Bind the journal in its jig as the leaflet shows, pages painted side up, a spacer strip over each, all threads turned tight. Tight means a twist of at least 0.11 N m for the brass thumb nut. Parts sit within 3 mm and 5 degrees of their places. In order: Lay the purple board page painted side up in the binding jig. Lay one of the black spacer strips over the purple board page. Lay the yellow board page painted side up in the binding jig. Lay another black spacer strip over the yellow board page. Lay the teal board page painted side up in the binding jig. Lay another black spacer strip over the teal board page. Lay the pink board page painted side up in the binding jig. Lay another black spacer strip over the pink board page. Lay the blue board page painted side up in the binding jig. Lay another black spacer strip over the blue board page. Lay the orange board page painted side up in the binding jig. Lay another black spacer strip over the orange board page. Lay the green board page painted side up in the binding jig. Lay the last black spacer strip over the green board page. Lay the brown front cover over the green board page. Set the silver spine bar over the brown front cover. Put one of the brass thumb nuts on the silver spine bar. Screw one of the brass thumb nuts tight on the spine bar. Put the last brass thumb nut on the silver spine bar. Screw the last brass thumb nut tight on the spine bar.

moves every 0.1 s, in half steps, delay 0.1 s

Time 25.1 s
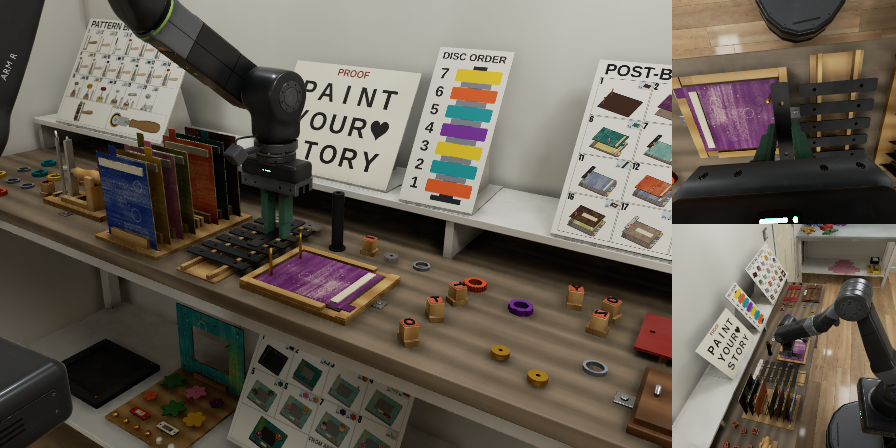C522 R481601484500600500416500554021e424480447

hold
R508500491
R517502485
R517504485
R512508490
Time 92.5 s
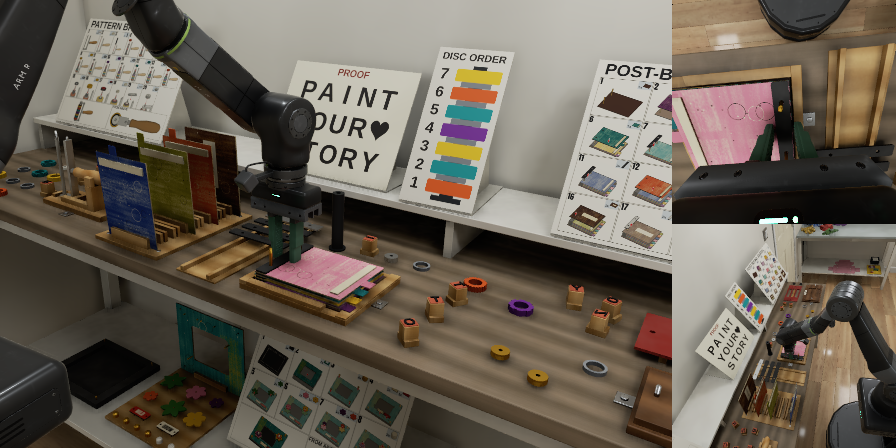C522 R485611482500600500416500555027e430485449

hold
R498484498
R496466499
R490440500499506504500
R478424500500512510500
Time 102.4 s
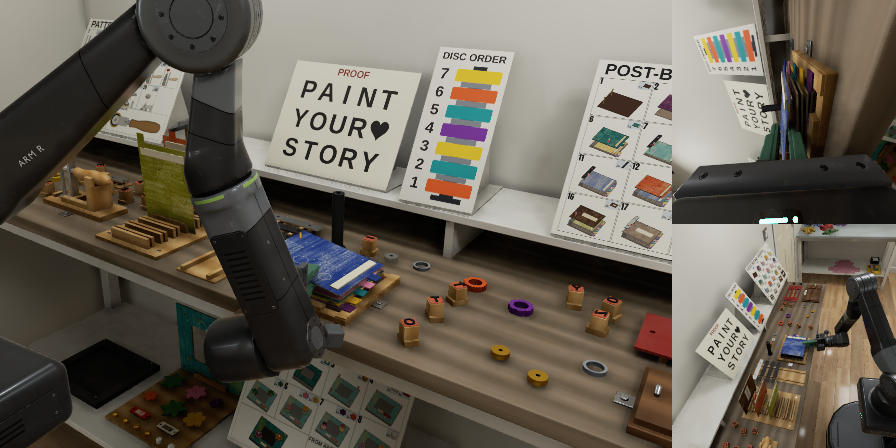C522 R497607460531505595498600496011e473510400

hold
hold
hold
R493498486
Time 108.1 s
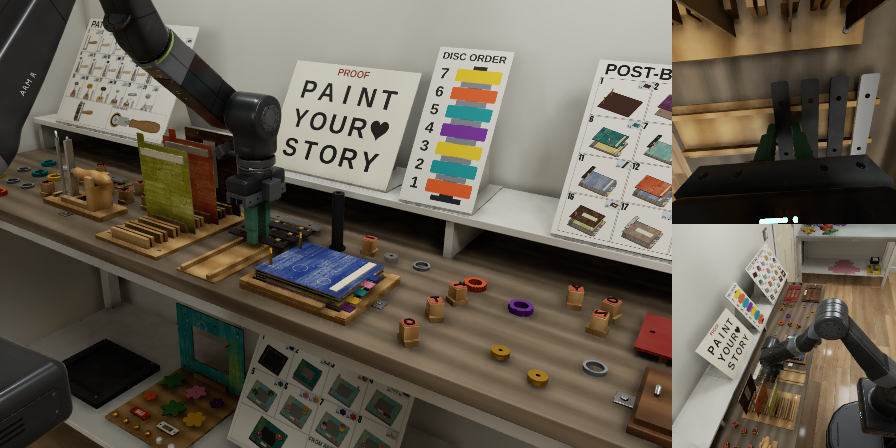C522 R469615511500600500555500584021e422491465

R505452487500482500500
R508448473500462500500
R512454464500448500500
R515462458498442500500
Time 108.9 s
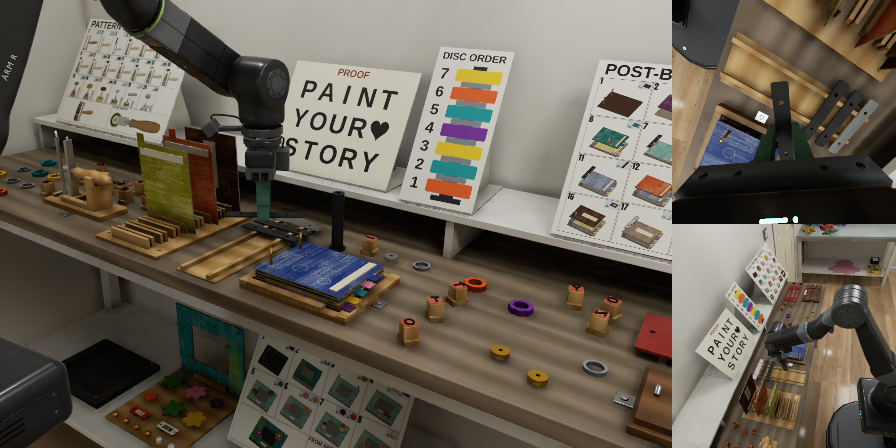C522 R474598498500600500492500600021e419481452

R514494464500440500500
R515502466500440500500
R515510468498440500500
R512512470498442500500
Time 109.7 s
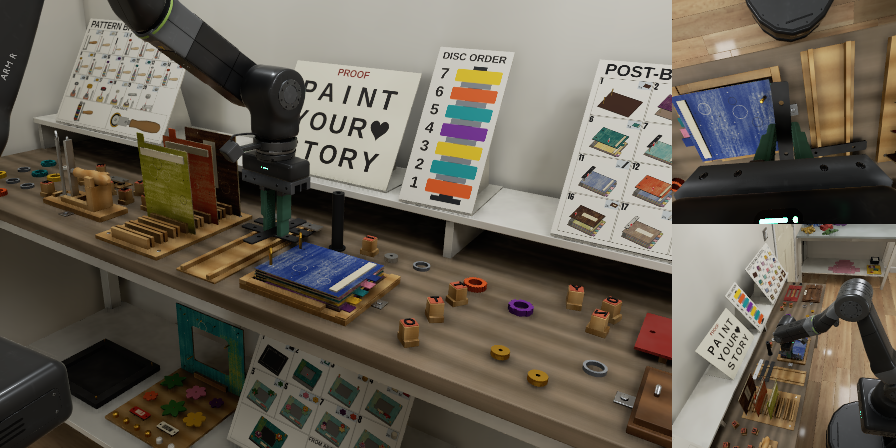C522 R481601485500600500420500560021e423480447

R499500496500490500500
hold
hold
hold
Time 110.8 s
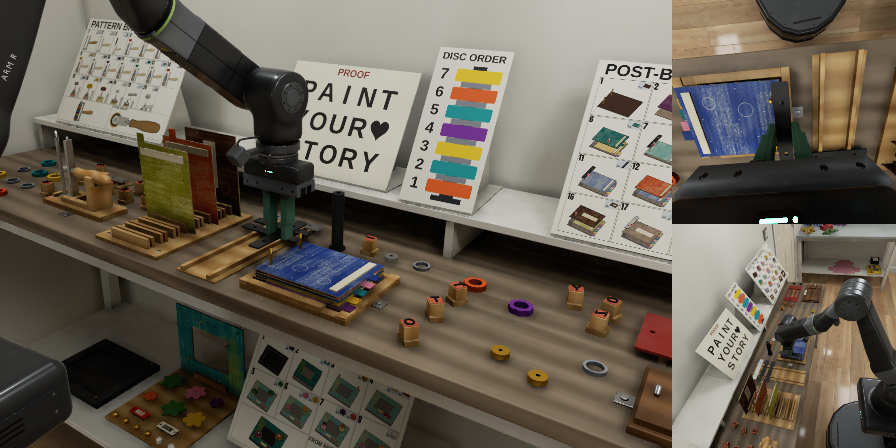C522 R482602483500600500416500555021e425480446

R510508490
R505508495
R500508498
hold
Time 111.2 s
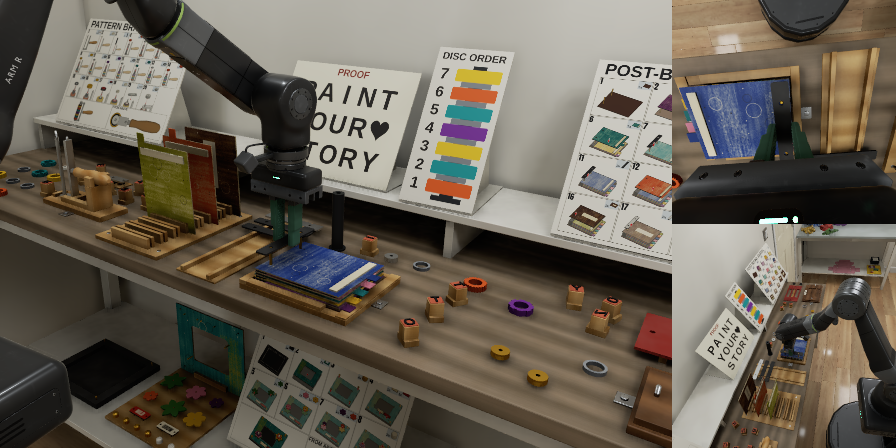C522 R485604482500600500416500555021e427481446

hold
hold
R498510500
R498522500
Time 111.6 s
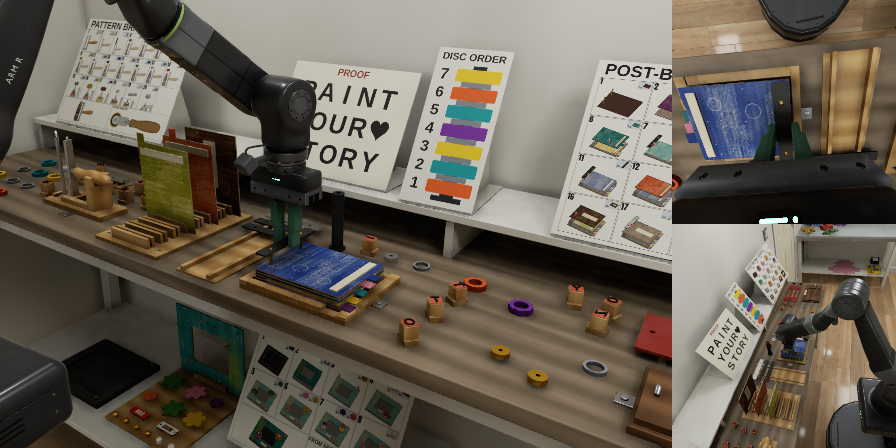C522 R485604482500600500416500555021e427482447

R498526500
R498520498500500500510
R498510498500500500506
hold
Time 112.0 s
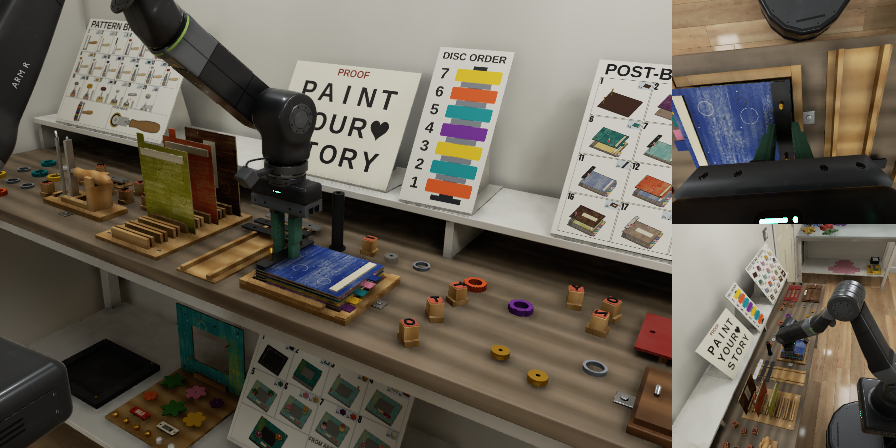C522 R485609482500600500416500555021e429484449

hold
hold
hold
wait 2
R498480500
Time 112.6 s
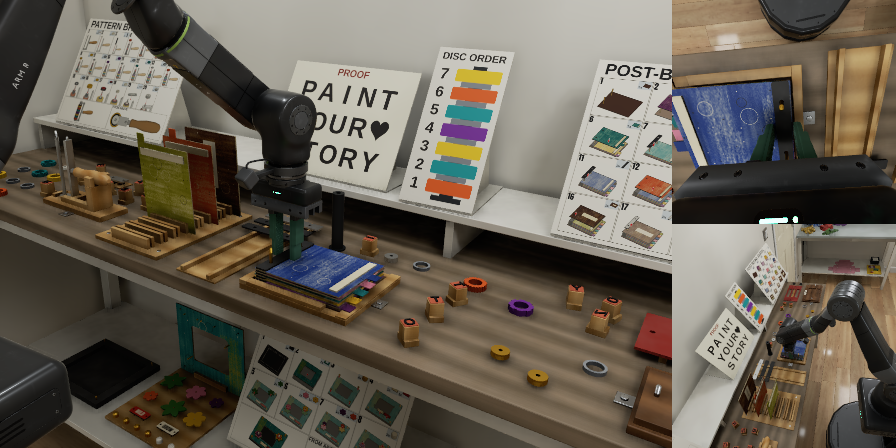C522 R485609482500600500416500555027e429484449

R496460501
R486442509500510508500
R478434520500522518500
R468444534498534528500
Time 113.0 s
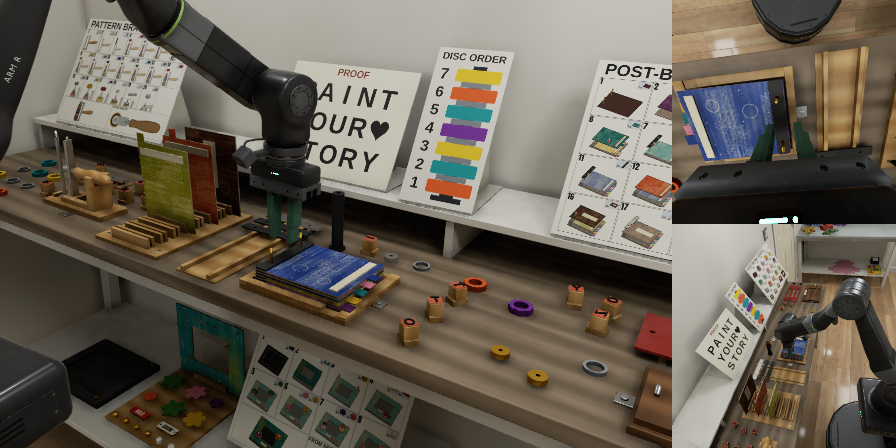C522 R483600483495600500420496559027e427481446

R458464545499544536500
R455474552500548541500
R455472552500550541500
R455472552499550543500
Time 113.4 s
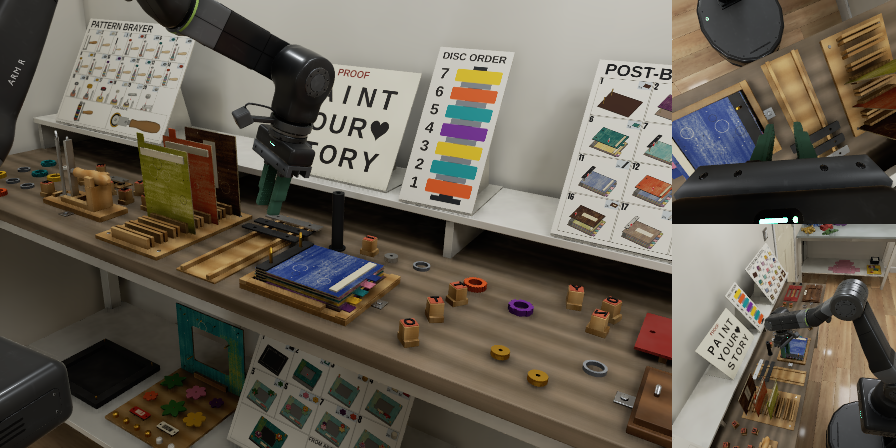C522 R475592494470595505447479582027e428483447

R456472554501550543500
R458472555502550541500
R459472553500548541500
R461478549499548543500
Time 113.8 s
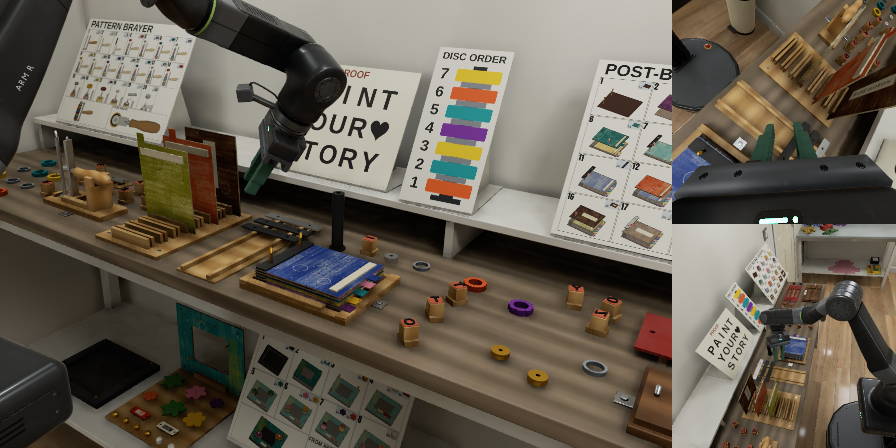C522 R465586506447582521489469594027e431485449

R464484548499550543500
R469494543500550541500
R472500539502550541500
R476508536502552541500
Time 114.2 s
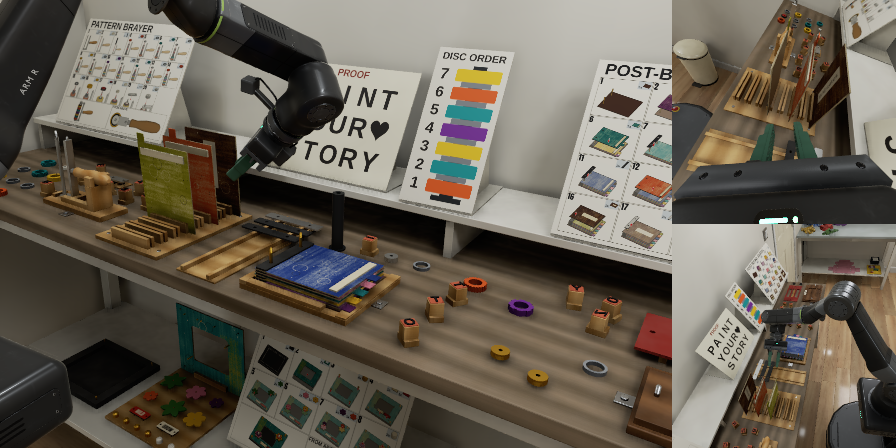C522 R458583516436564543533473590027e434487449

R479512532500550541500
R482512529500546539500
R485510523499540533500
R489508516500530522500
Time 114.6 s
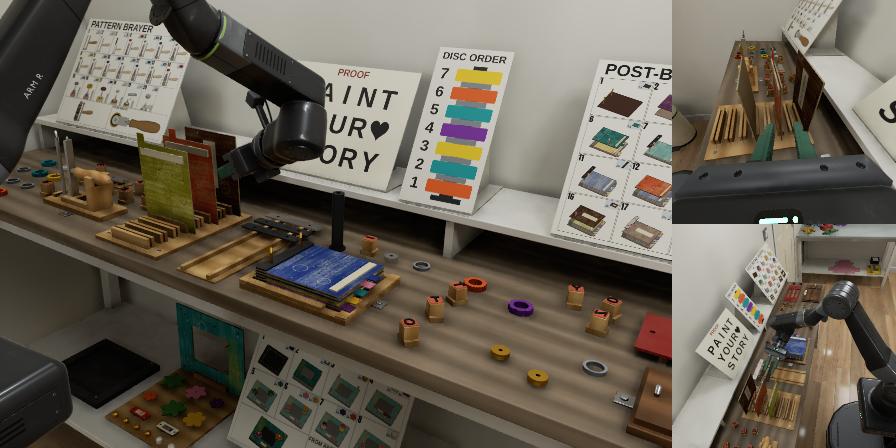C522 R454585523439545566569488572027e437489448

R492504509501518515500
R495502503501508506500
R498500500500502502500
hold
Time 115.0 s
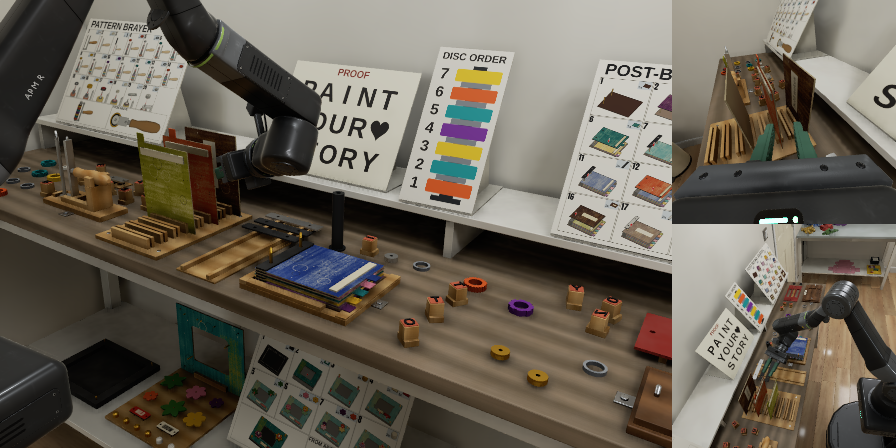C522 R453586525443539572577495563027e438489448

R498500500
hold
hold
hold
R491500502502492502493
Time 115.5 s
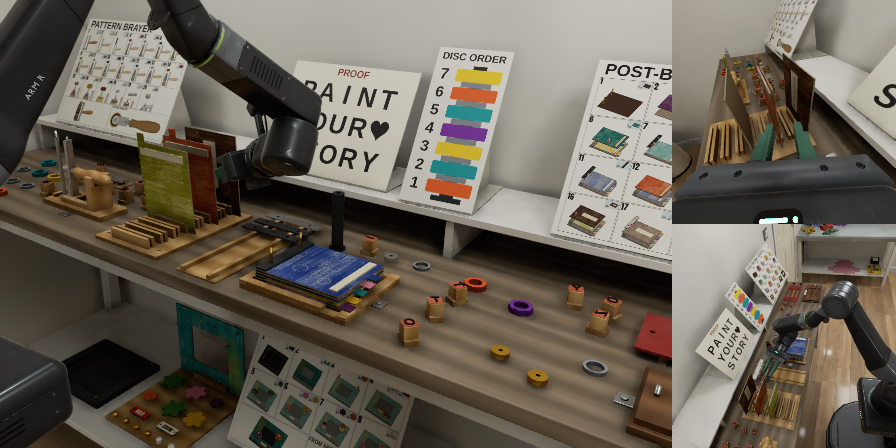C522 R453587525443539572577495563027e438489448

R484504507505482505500
R475510513510470510500
R468512518512462513500
R465514521510468510500
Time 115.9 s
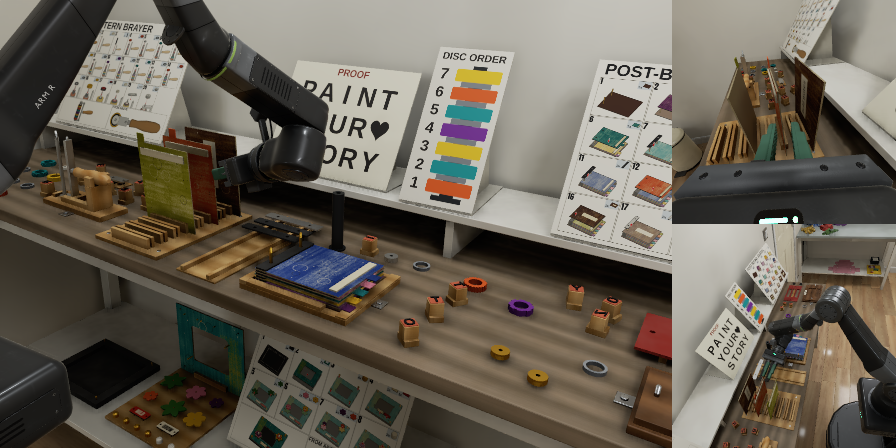C522 R449588527430532563566496575020e441495453

R461512523507478507500
R468508518
R477504512502496500500
R489500506
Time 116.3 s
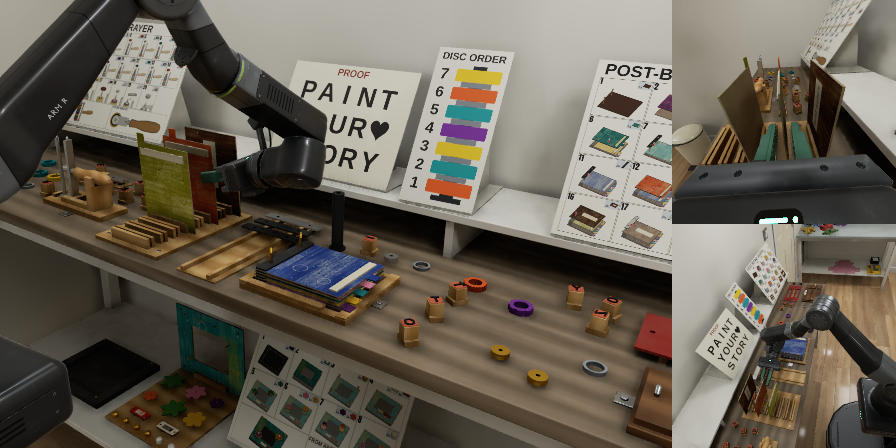C522 R442591532420527554555495584020e443502461

R496500501500500500480
hold
hold
hold
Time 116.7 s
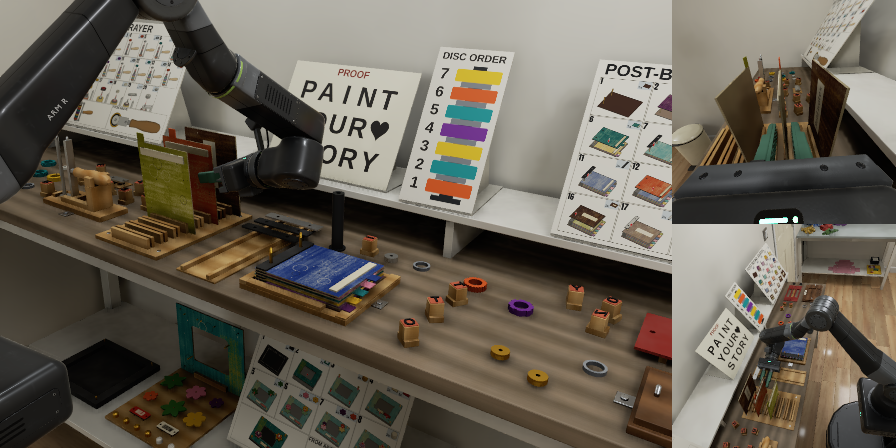C522 R442591532420527553554495584020e442503462

hold
hold
hold
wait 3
R510490492
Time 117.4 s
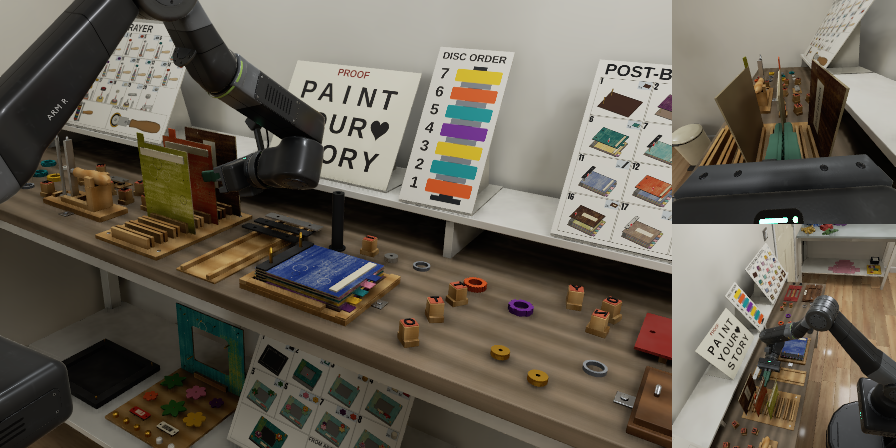C522 R442591532420527554554495584001e442503462

R524480482500500502500
R548470467499502504500
R569464453498506508500
R585460444500508510500
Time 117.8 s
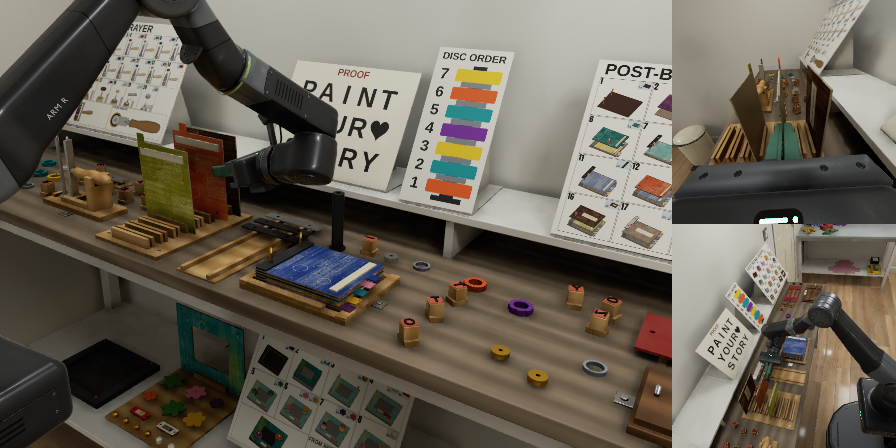C522 R450586527420525555556497583001e444502458

R590460439499508514500
R583464433496514522500
R572472427494522531500
R552482425492528541500
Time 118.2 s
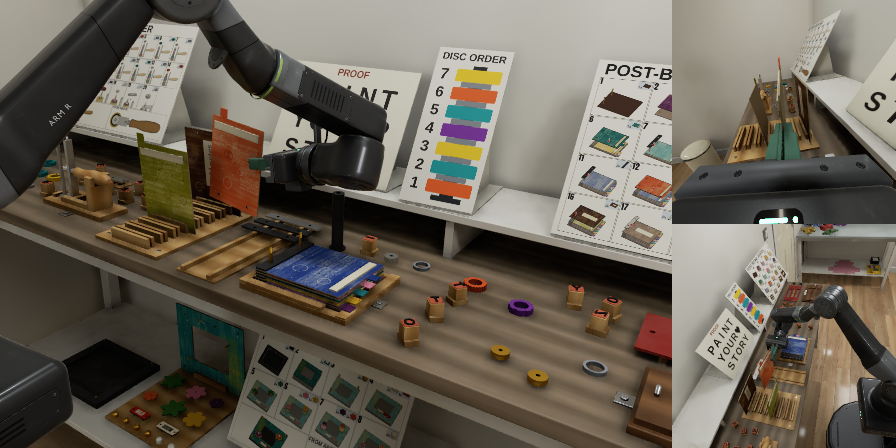C522 R469578513423516562563507577001e453502447

R533492429491530545500
R520498435490532547500
R515502436490534549500
R513504435490534549500
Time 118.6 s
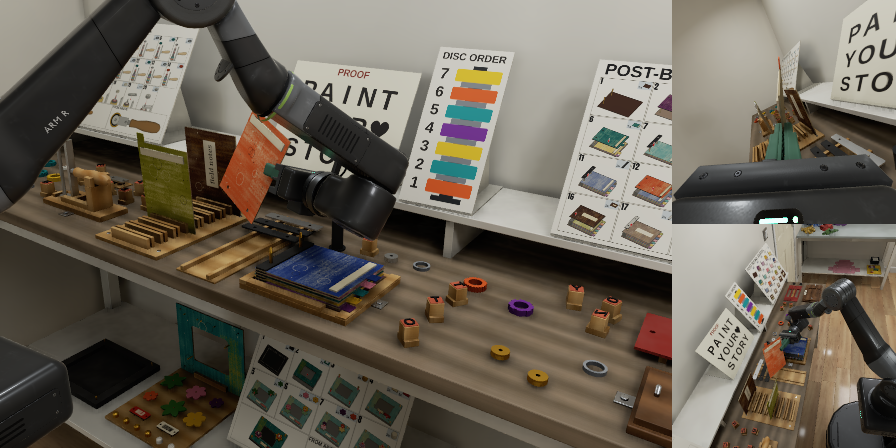C522 R477577498438496578572536559001e460502435

R513504435490532547500
R515506436490532547500
R515506436490532547500
R516506434490532549500
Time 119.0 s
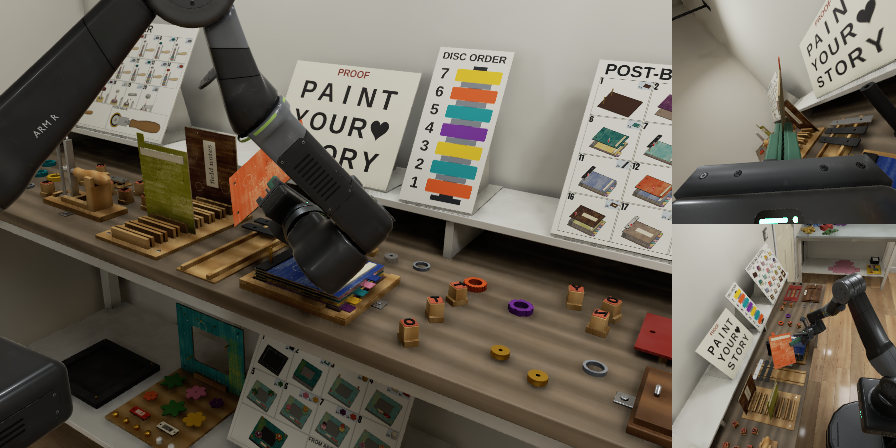C522 R481579484464484592565566537001e464501422

R516508434490534549500
R516510432490534547500
R516512432490532547500
R520514435490532547500
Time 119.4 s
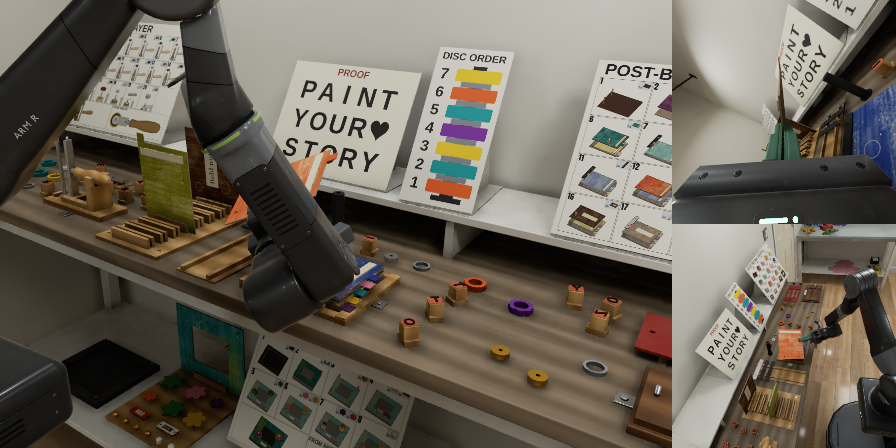C522 R485581469495484599543589516001e464499409

R522522441490532547500
R530540461489530543500
R538558483490526537500
R538564506494520527500
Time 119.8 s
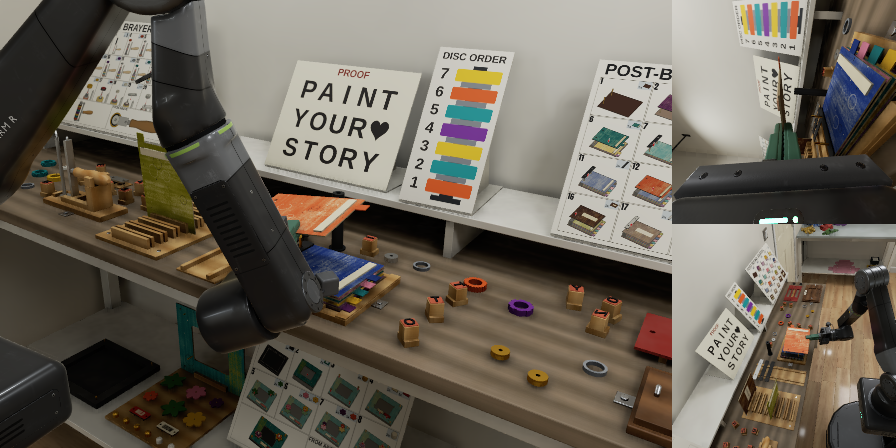C522 R491588458523494597512599503001e463497398

R532558515496512518500
R518542514498506508500
R503526505
R498512500
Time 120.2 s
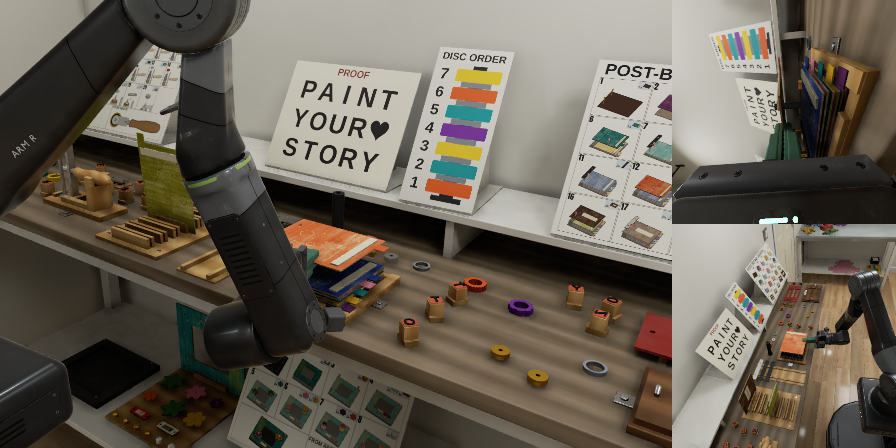C522 R497600460531499595500600500001e470505400

R498502500
hold
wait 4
R498502500
R498506500
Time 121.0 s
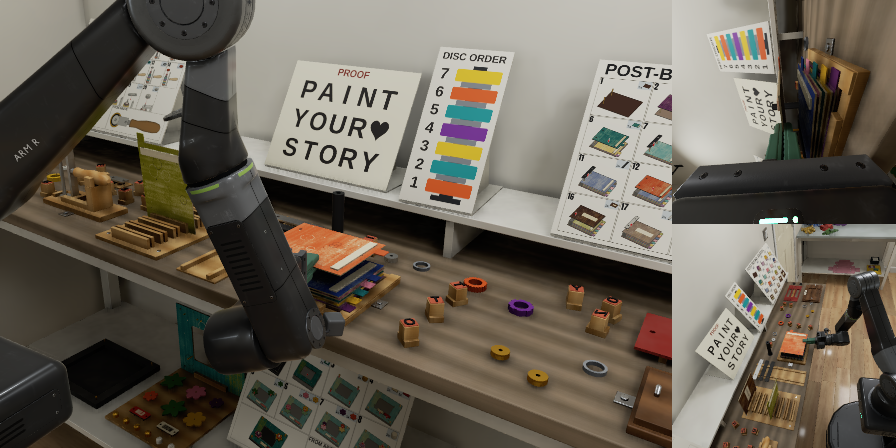C522 R497601460531500595501600500001e471507400

R498508500
R498508500
R498506500
R498504502
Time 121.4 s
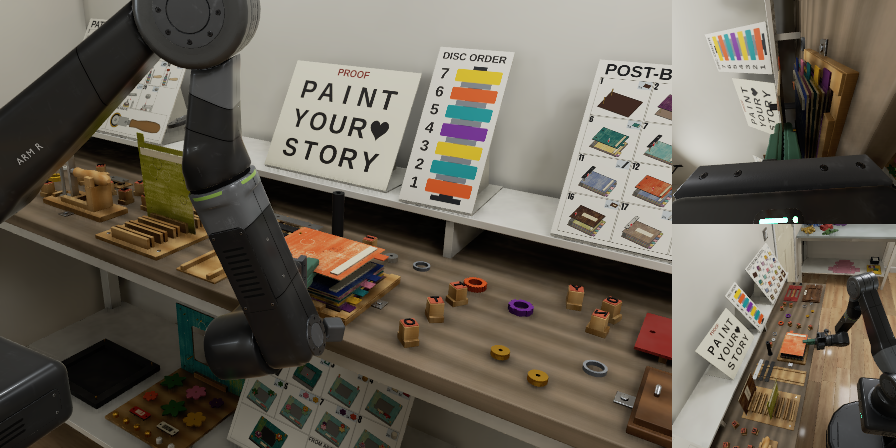C522 R497603460531500595501600500001e472509400

hold
R498500500
hold
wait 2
R498502500495500503500
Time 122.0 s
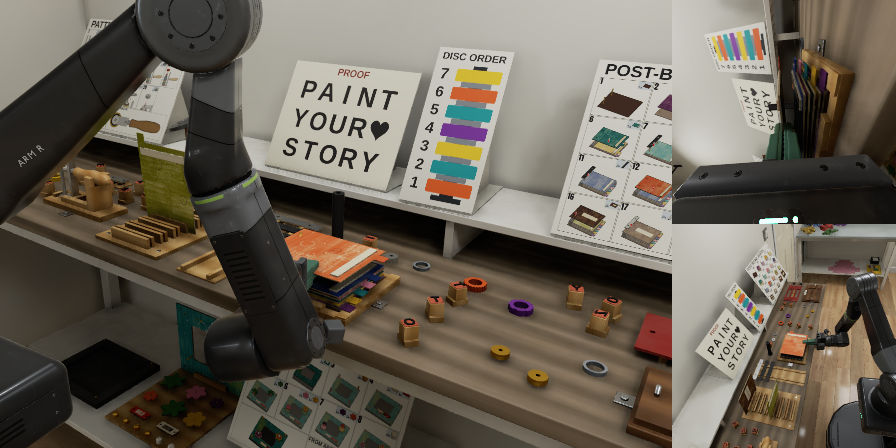C522 R497604460531499595501600500001e472510400

R498508500491500504500
R498510502491500502500
R498510502491500502510
R498508502492500500507
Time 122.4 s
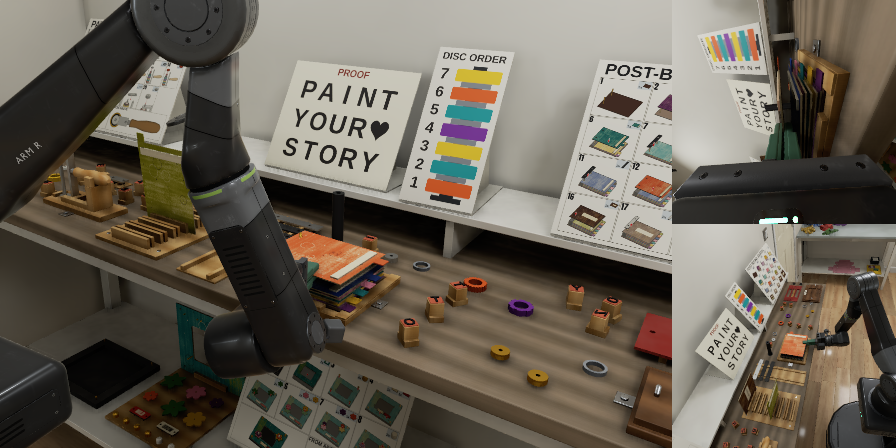C522 R497605460531504595498600497001e472508400

hold
hold
hold
hold
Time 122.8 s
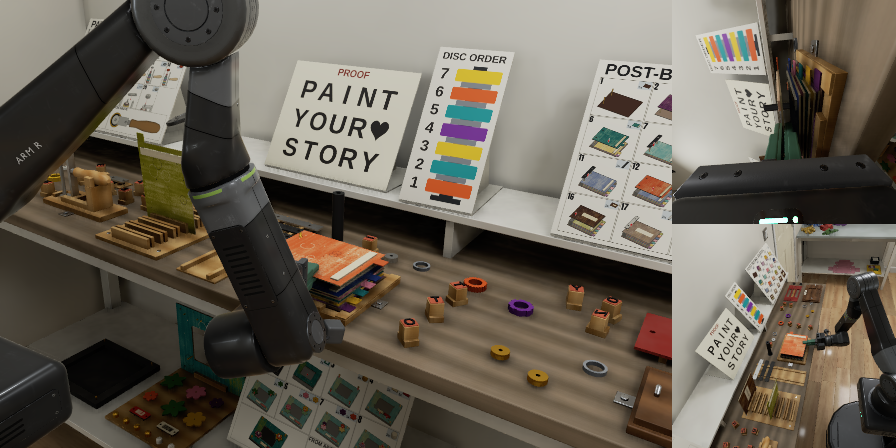C522 R497605460531504595498600496002e472508400

hold
hold
R498500500
hold
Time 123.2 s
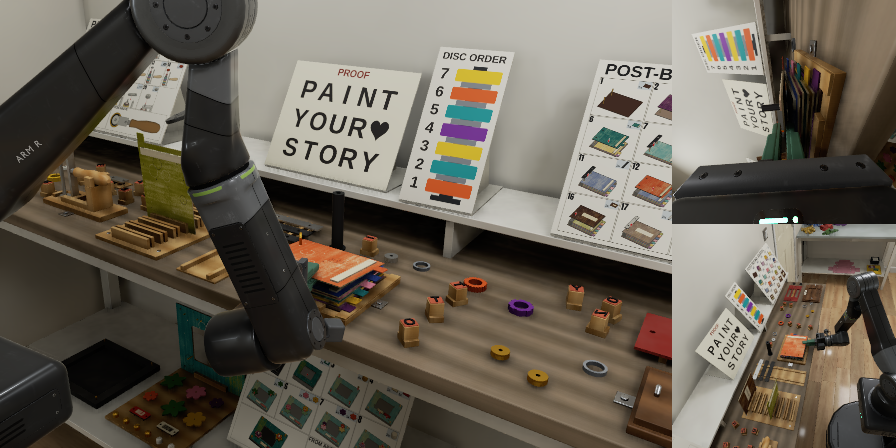C522 R497606460531506595498600494007e471508400

hold
R498498500
hold
R496498497
R493498484
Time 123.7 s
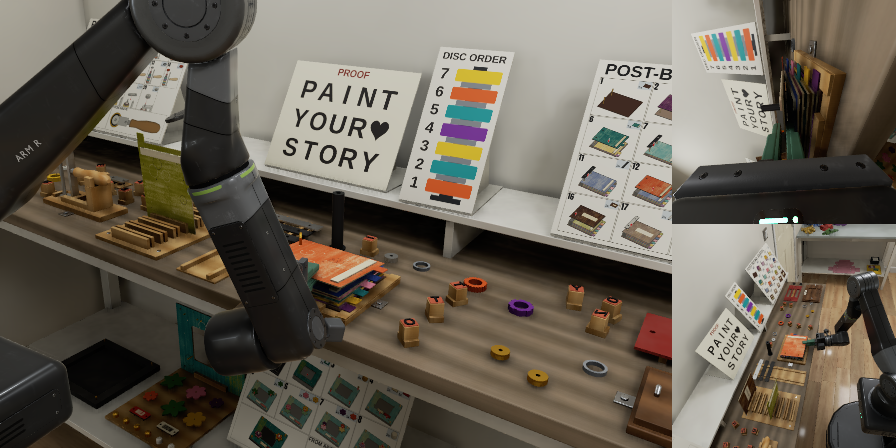C522 R497606460531507595498600493007e471507400

R488496469500500500519
R482484460497494495500
R476466458494486489500
R468442475490474478500
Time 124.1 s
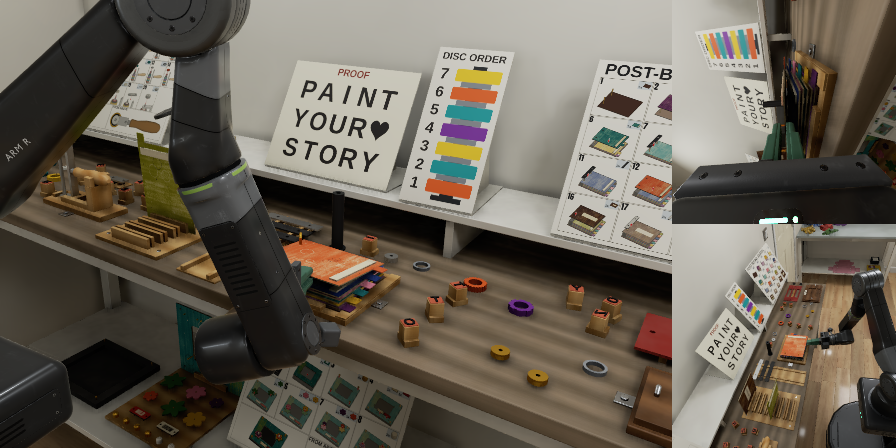C522 R494603453528508596501600492007e470506396

R464426499484462466500
R464434525481456461500
R466456544481454461500
R470476557481452461500
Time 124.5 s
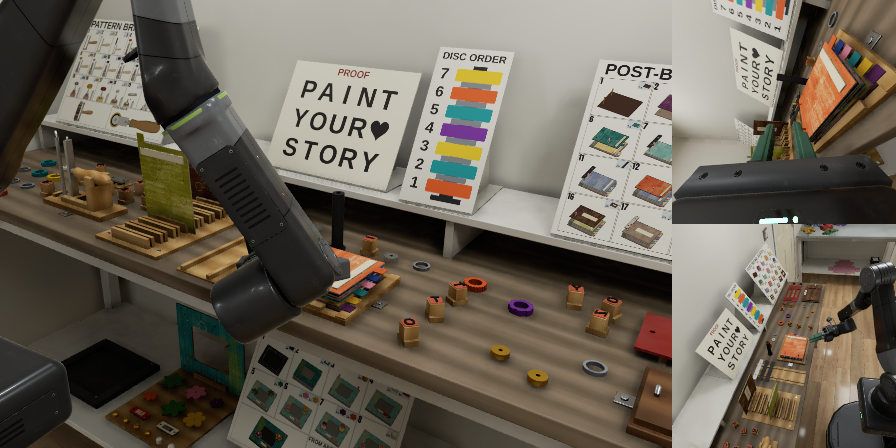C522 R487590454503515599529594484026e458492397

R470488565481452461500
R471494570481454461500
R471496570482454460500
R472496568482454460500
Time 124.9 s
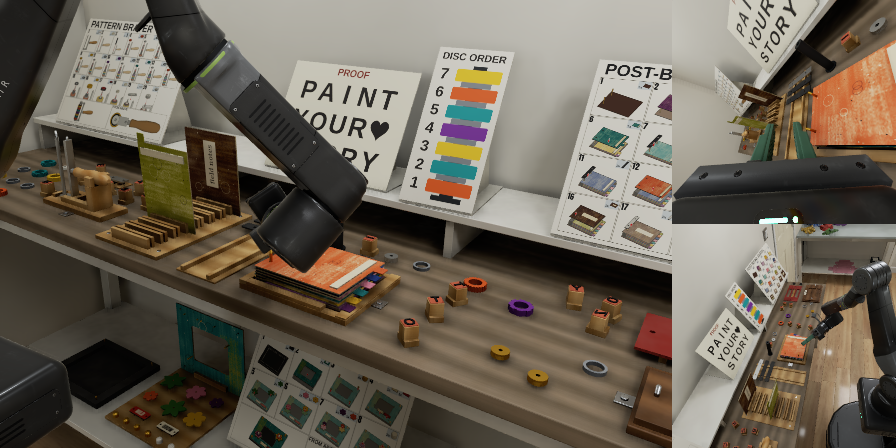C522 R481588469475533591560579488026e451486411

R472496566481454461500
R474496566481454461500
R476496567481456461500
R477496565481456461500
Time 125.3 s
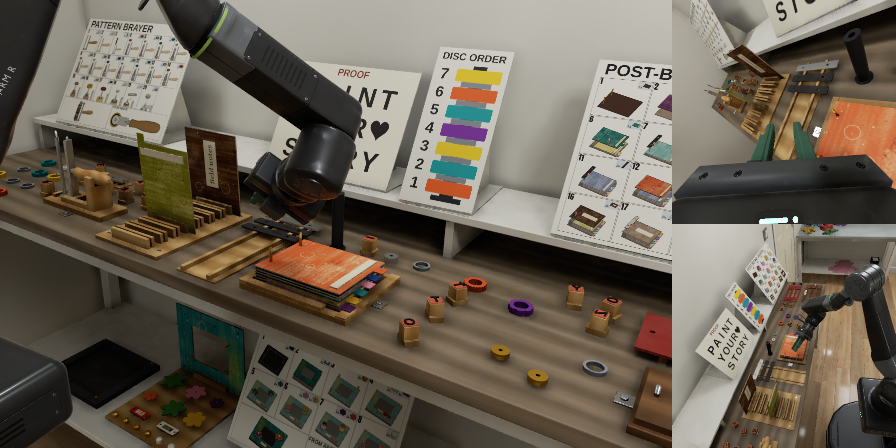C522 R475587484459555573582556504026e443482424

R479496563482454460500
R479500561482454460500
R482504560481456461500
R486510556481456461500
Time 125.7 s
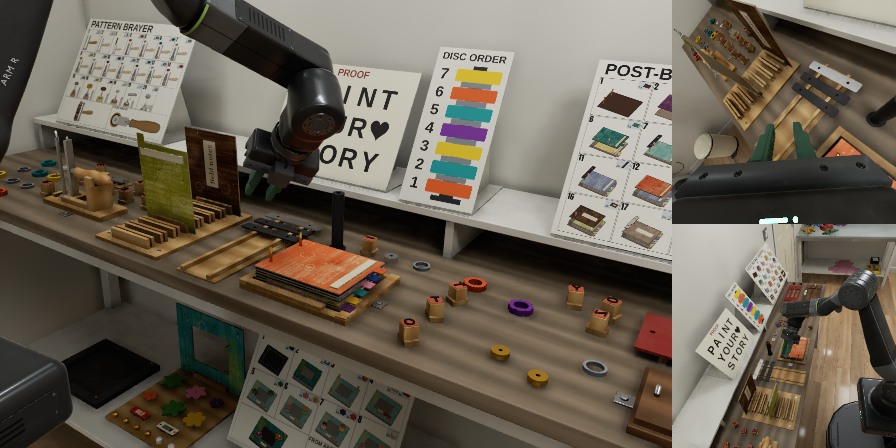C522 R471587498457577548590532529026e433480436

R493518552482456460500
R499528547482454460500
R502536541481454461500
R506548538481456461500
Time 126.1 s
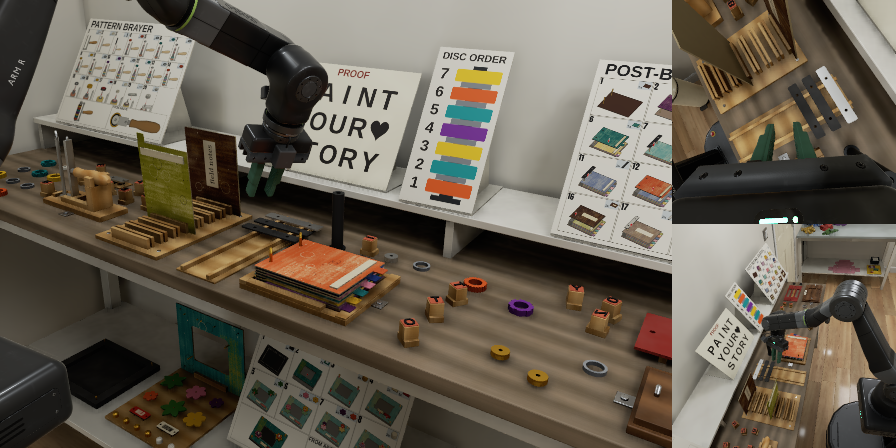C522 R471592509471593523581512557026e427483449

R511552535481458461500
R512548529484462466500
R509540524488468471500
R507528516492478480500
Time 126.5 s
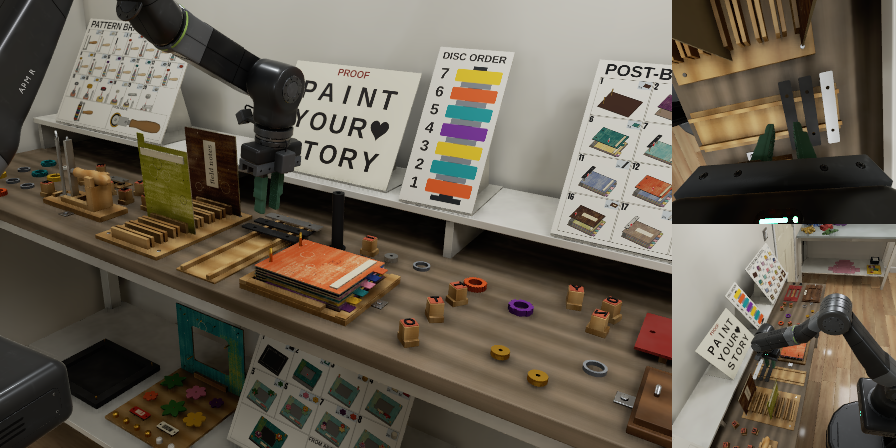C522 R473603517492600504562502578026e424489461

R504516509495486487500
R502506500
R498502498
hold
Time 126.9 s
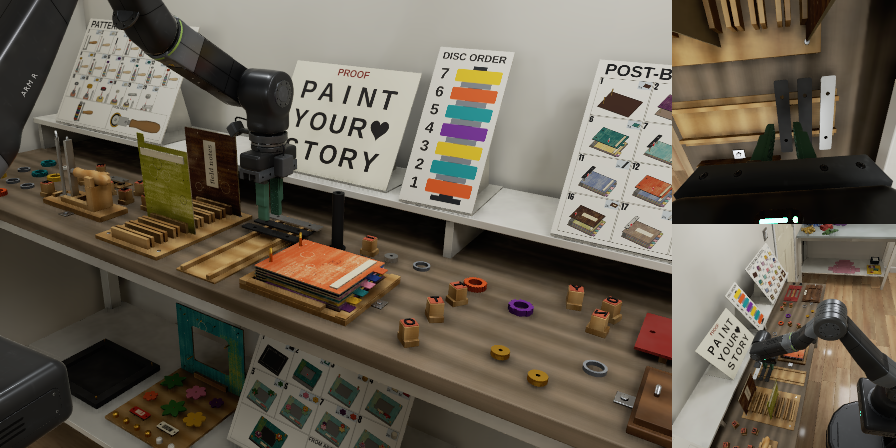C522 R474606519500600500555500584026e422492466

hold
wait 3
R498508500
R498520500
R500530498
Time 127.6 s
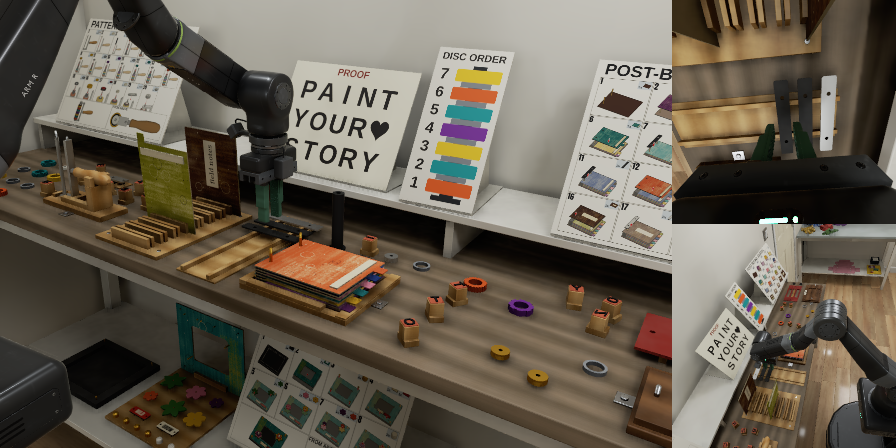C522 R474608519500600500555500584026e422492466

R500534498
R498528498
R498518500
R498506500
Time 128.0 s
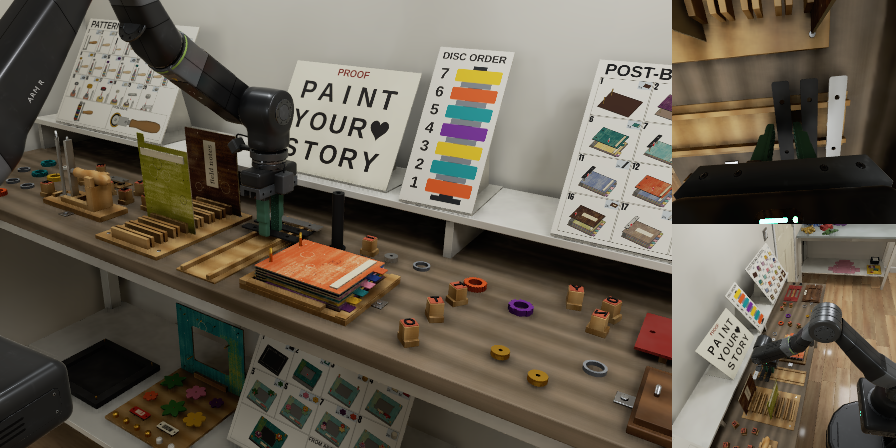C522 R474615518500600500555500584026e424495468

R498500500500500500474
hold
hold
hold
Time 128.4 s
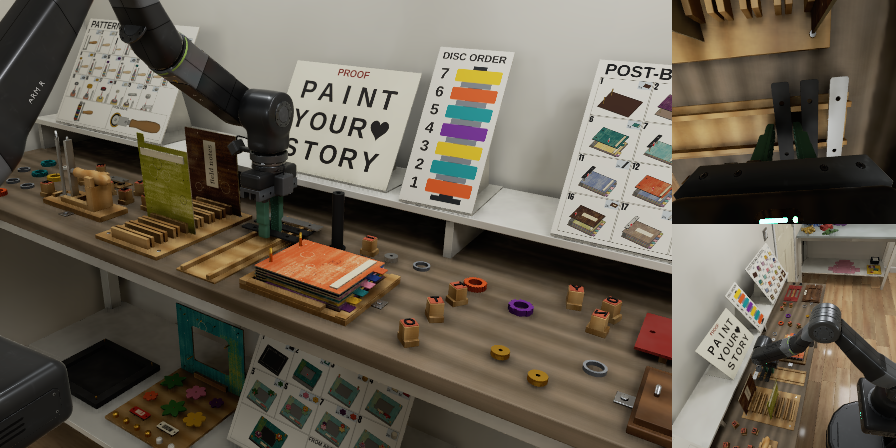C522 R474615519500600500555500584025e424496469

hold
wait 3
R500484498
R499466496500496500500
R500452482500480500500
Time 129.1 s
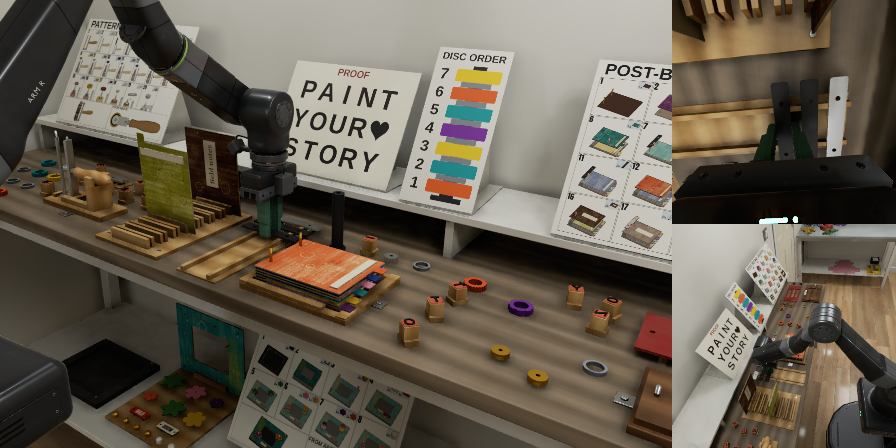C522 R474614519500600500555500584021e424495469

R503448466500464500500
R507452455500450500500
R507462446500442500500
R507468446500440500500
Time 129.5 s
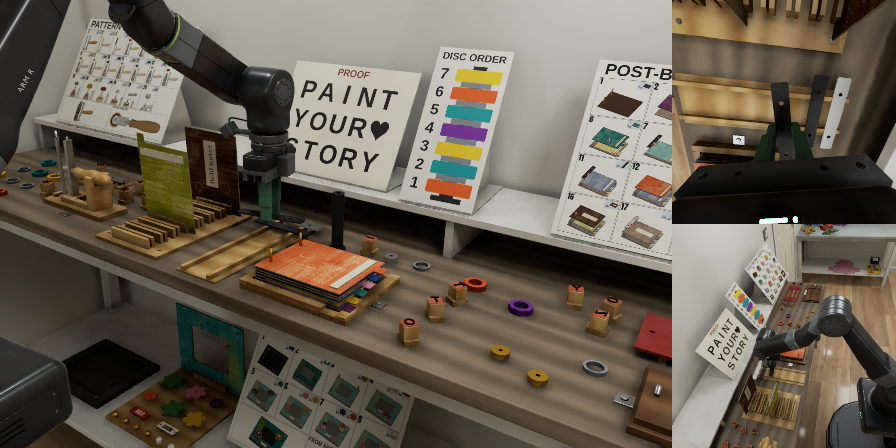C522 R475604512500600500532500595021e422488461

R507472448498440500500
R506480450498440500500
R508486451500440500500
R508494453500440500500
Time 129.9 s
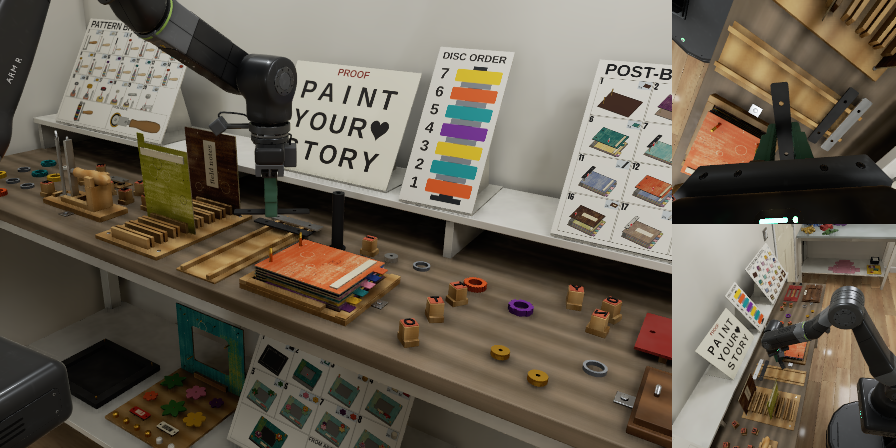C522 R477598501500600500486500599021e421482453

R507502456500440500500
R508510459498440500500
R508514461498440500500
R509512465500446500500
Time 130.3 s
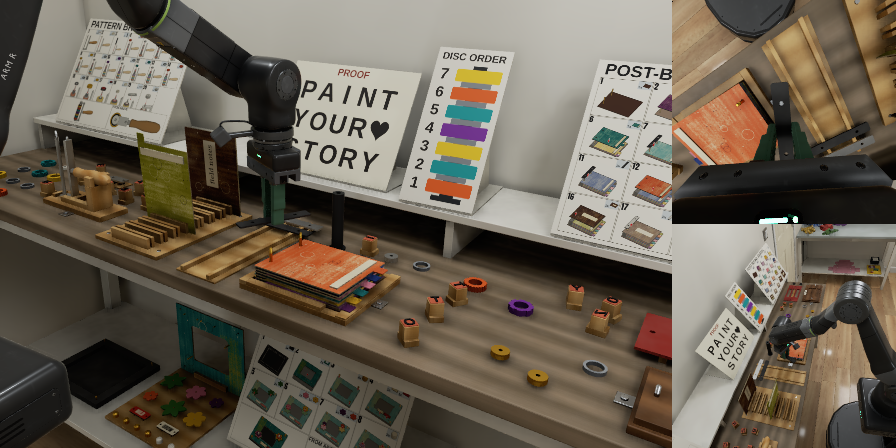C522 R479599491500600500443500582021e422480449

R506508471500454500500
R502506478500468500500
R501504486500482498500
R499500494500492498500
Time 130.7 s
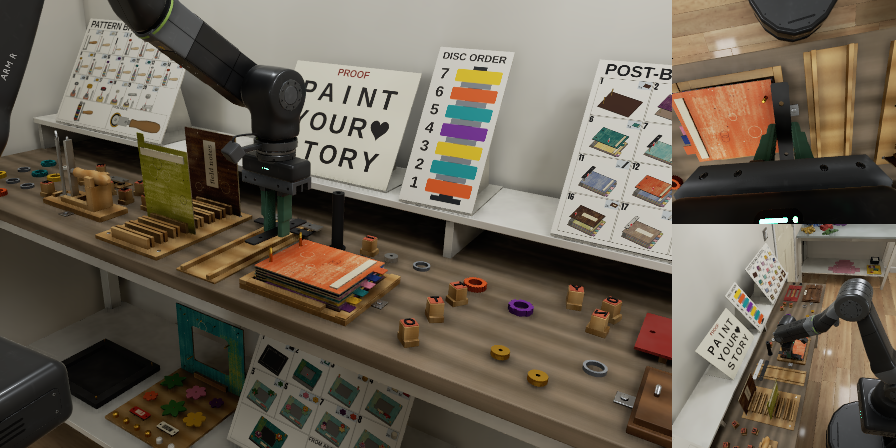C522 R481601485500600500419500558021e424480447

R498498498500496500500
hold
hold
hold
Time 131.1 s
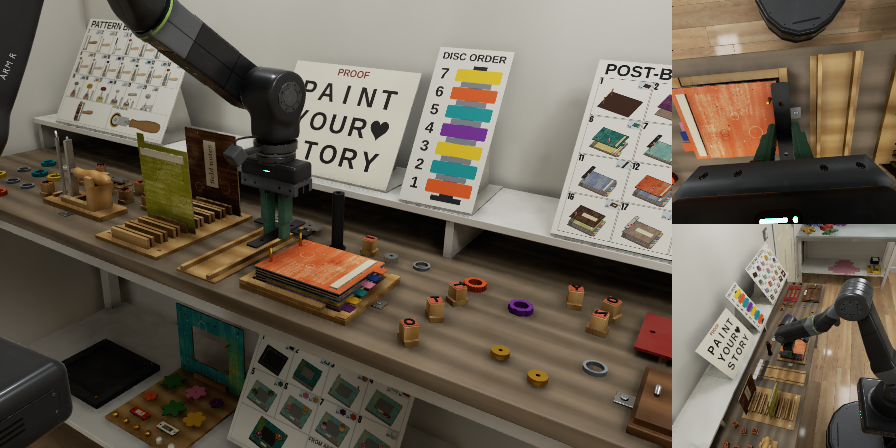C522 R481601484500600500416500555021e424480446

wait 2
R510500492
R519502486500502500500
R517506487
R510508490
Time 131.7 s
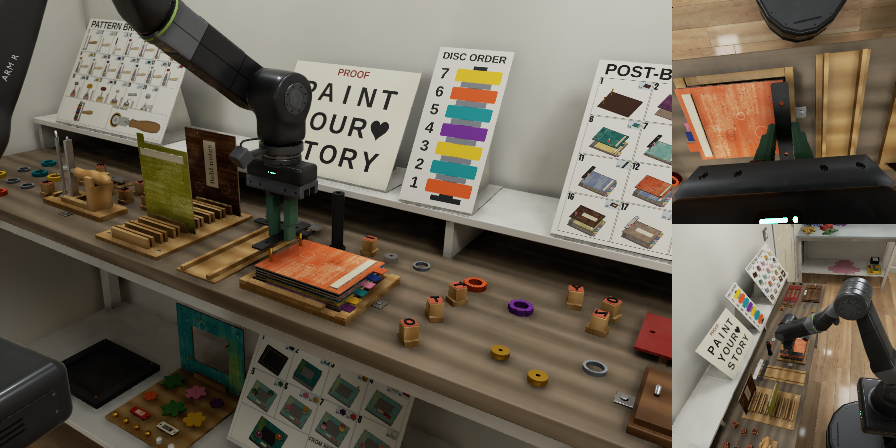C522 R484602482500600500417500555021e425480446

R505508495
R500506498
hold
hold
